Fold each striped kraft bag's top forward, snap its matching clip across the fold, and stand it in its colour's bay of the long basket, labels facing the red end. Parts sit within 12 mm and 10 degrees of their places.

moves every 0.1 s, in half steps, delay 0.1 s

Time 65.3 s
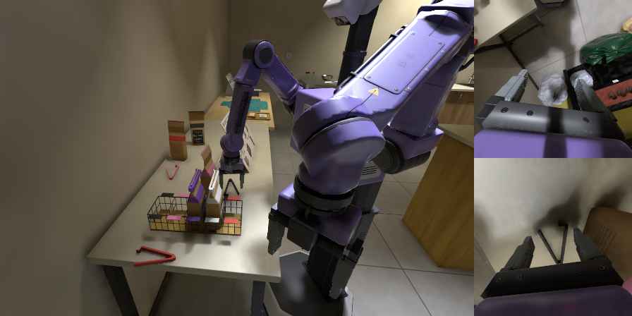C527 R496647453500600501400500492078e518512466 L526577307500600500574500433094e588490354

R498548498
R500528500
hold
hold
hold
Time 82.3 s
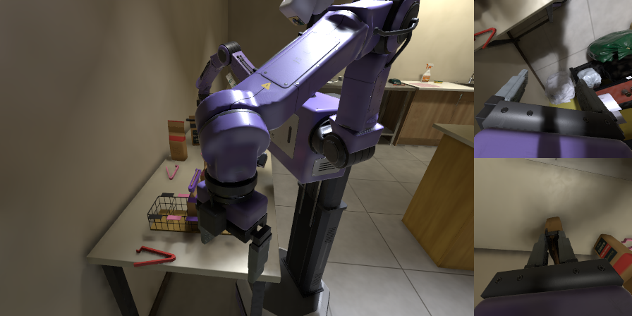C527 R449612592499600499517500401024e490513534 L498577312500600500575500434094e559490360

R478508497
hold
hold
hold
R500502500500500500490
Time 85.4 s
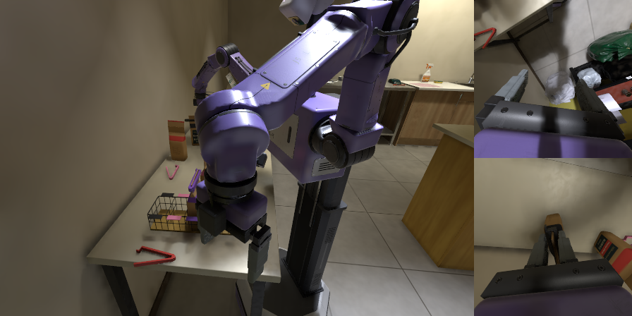C527 R446610592500600500517500401024e490514533 L498577312500600500575500434094e559490360

R477490495
R463486492
R457490493
R464496495
R478498497
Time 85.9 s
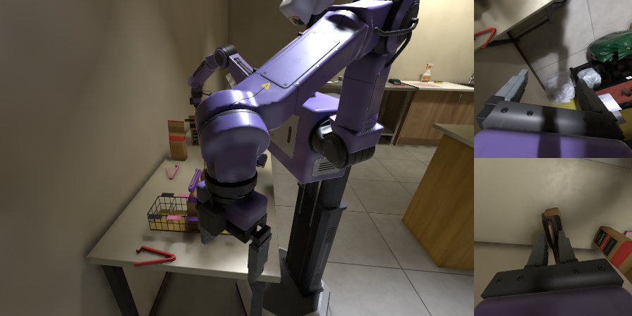C527 R440608590500600500517500401024e488516533 L498577312500600500575500434094e559490360

R492500498
hold
hold
R500498500500500500476
hold
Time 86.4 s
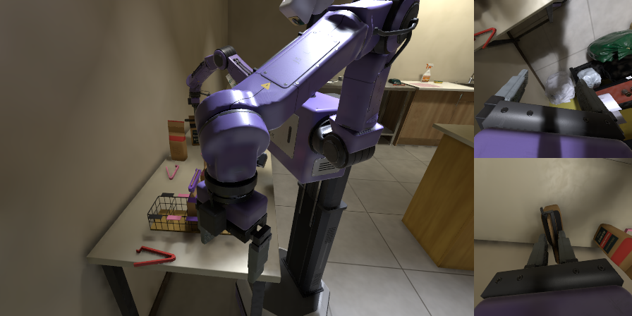C527 R439608590500600500517500401009e487516533 L498577312500600500575500434094e559490360

R500500500
hold
hold
hold
hold
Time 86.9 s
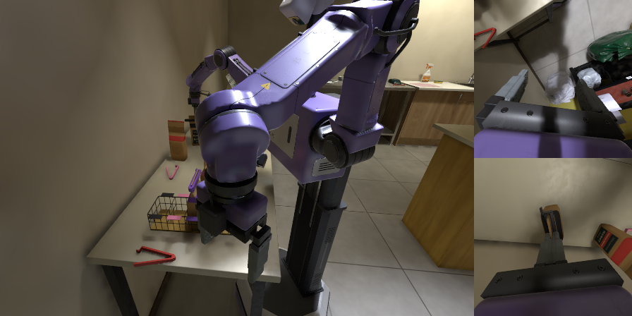C527 R439608590500600500517500401002e487516533 L498577312500600500575500434094e559490360

hold
hold
hold
hold
hold
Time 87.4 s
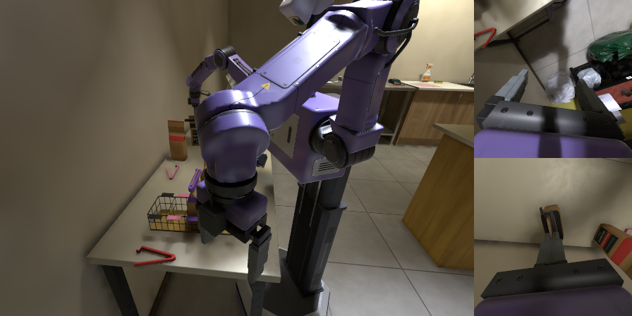C527 R439608590500600500517500401002e487516533 L498577312500600500575500434094e559490360

hold
hold
hold
hold
hold
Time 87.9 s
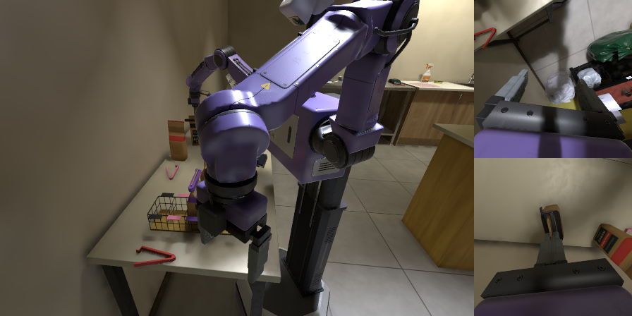C527 R439608590500600500517500401002e487516533 L498577312500600500575500434094e559490360

hold
hold
hold
hold
hold
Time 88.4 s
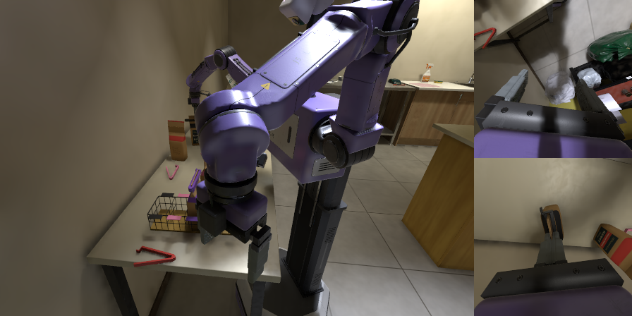C527 R439608590500600500517500401002e487516533 L498577312500600500575500434094e559490360

hold
hold
R491464494e499490485
R482428488
R472384478
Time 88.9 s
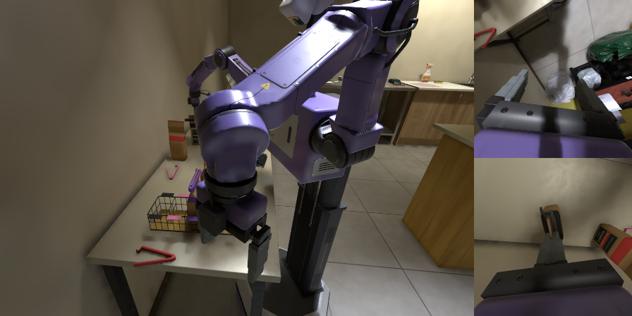C527 R437604590501600499517499401002e487515531 L498577313500600500575500434094e559490360

R468360467
R469352453
R469352444
R469360432
R469364422500498502500
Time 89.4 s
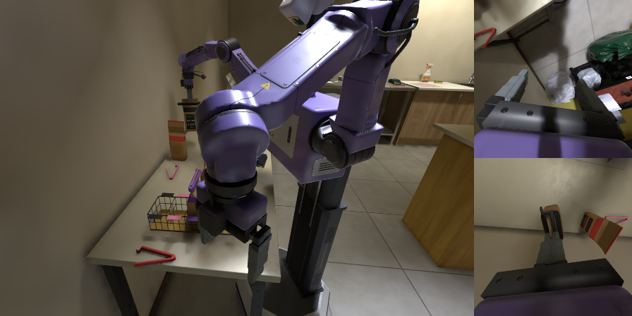C527 R431575580501600500517499401002e492506524 L498577312500600500575500434094e559490360

R470372408500494502500e517464446
R472378398500488502500
R475390386500482500500
R475402376500476500500
R472418368500472500500
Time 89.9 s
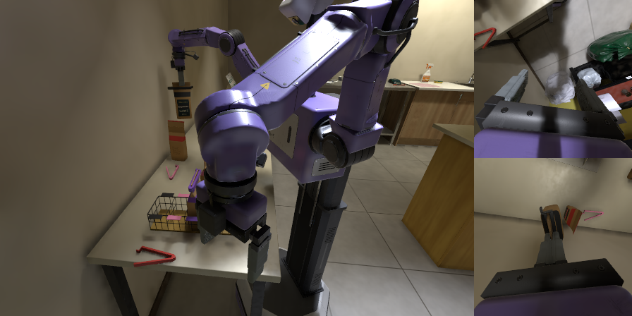C527 R425550558501600500526500403002e495499513 L498577312500600500575500434094e559490360

R468434361500470502500
R465456354500468502500
R464476348500464502500e502494433
R465498346500462500500
R469514344500460500500
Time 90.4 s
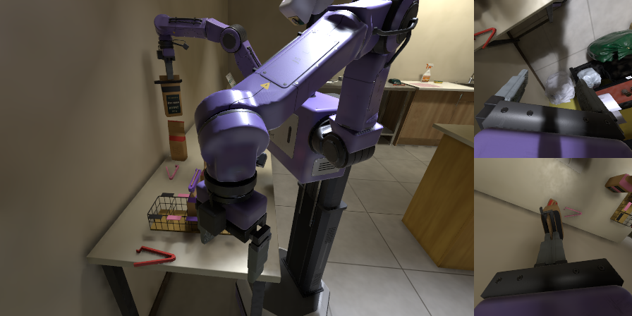C527 R418541527500600500548500412002e497497499 L498577312500600500575500434094e559490360

R475528346500460500500
R485536346498460500500
R495538348498460500500
R503540347500458500500e514504431
R509542349500458500500e519506428
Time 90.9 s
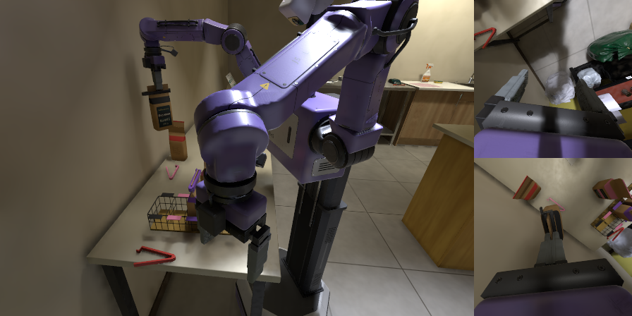C527 R415549494500600500572500431002e499497486 L498577312500600500575500434094e559490360

R515544350500458500500e519508430
R521544351498458500500
R527544352500460500500e519504459
R532546356500460500500e515500479
R534546356500462500500e506500493
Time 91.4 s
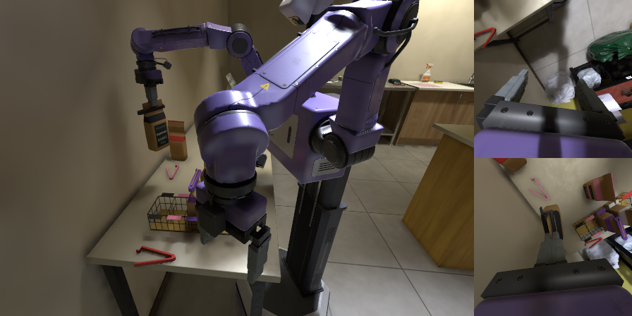C527 R420559462500600501590500456002e503499474 L498577312500600500575500434094e559490360

R536548356498464500500e496504497
R536548356498466500500e485510495
R536552356498468500500e478518489
R535556360498470500500e471526482
R534564364498472500500e466534477
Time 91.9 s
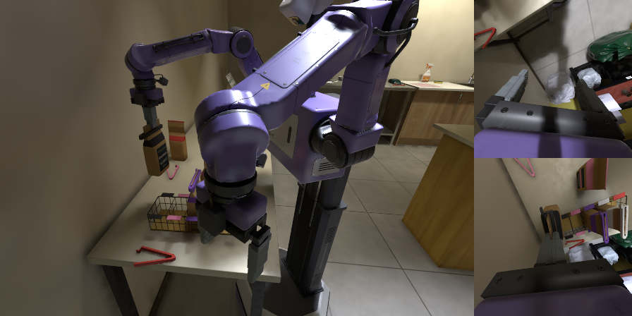C527 R427570432500600501598500480002e500501471 L498577312500600500575500434094e559490360

R532566374498476500500e465540470
R529562402498482500500e468538475
R521552431498488500500e478530479
R514532464
hold
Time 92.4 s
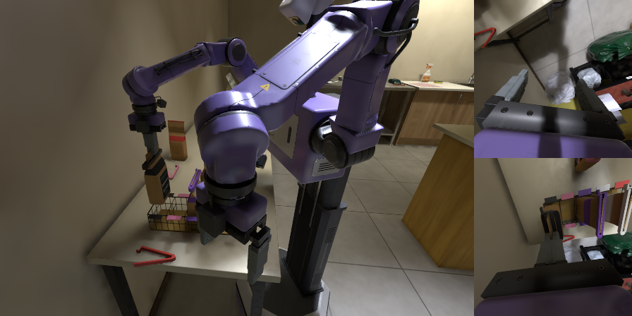C527 R433583411500600500600500493002e494508466 L498577312500600500575500434094e559490360

R502502498
hold
hold
hold
hold
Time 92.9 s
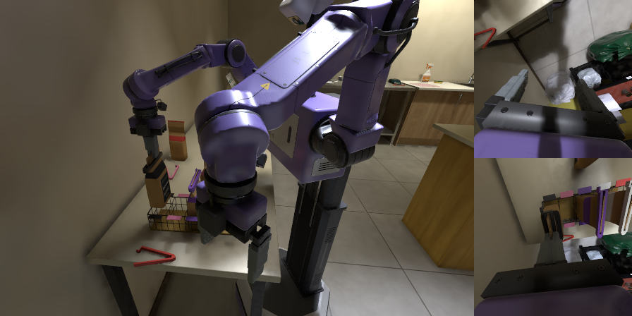C527 R433583411500600500600500493002e494509466 L498577312500600500575500434094e559490360

hold
hold
R499526504e486508509
R499556506e478514510
R498586508
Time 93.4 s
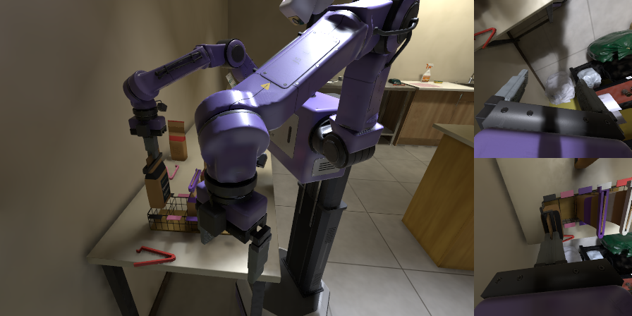C527 R433587411500600500600500493002e492510466 L498577312500600500575500434094e559490360

R499594504
R500584502
R502566500
R502544500
R502530500
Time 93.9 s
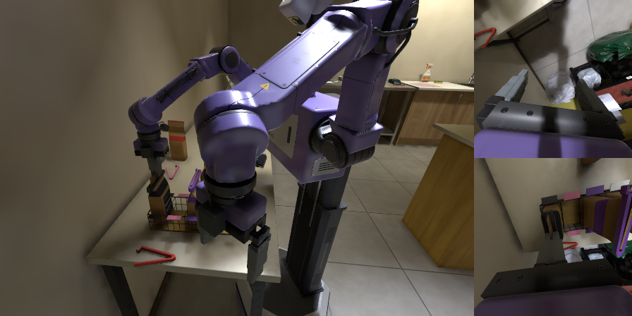C527 R432604412500600500600500493002e489515465 L498577312500600500575500434094e559490360

hold
hold
hold
R502498500
hold
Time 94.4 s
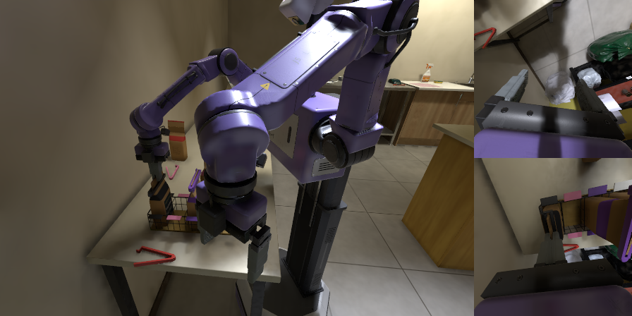C527 R433606412500600500600500493002e488516464 L498577312500600500575500434094e559490360

hold
R500500500500498500523
hold
hold
hold
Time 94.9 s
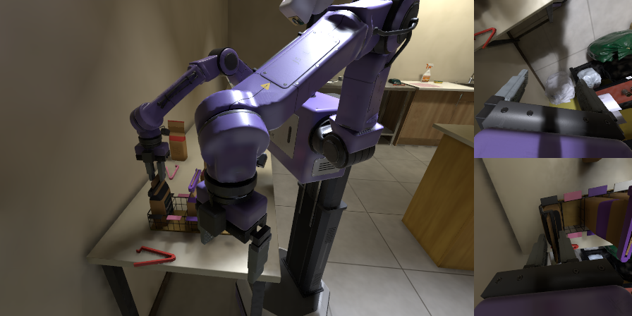C527 R433606412500600500600500494025e488516464 L498577312500600500575500434094e559490360

R500502500
R500514498498500498500
R501528496499500496500
R501528496
hold
hold
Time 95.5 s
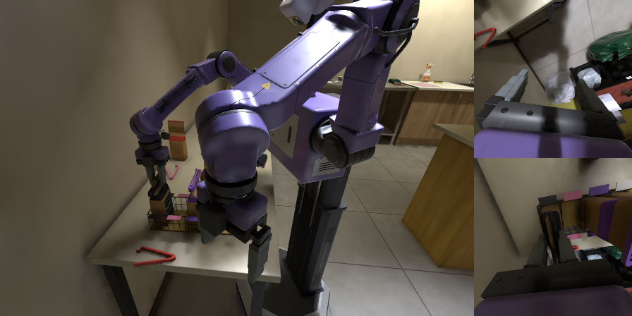C527 R433610411502600500600498494025e486518464 L498577312500600500575500434094e559490360

hold
R502500500500500500474
hold
R500500500
hold
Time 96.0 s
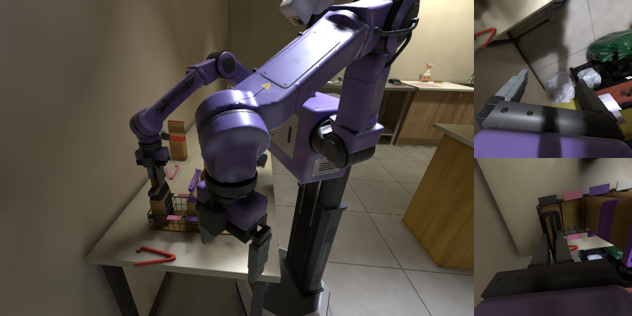C527 R433610411502600500600498494016e486518463 L498577312500600500575500434094e559490360

R500494502
R501482506496500497500
R502470509495500495500
R502462511493500492500
R502468509493500492500
R501480506
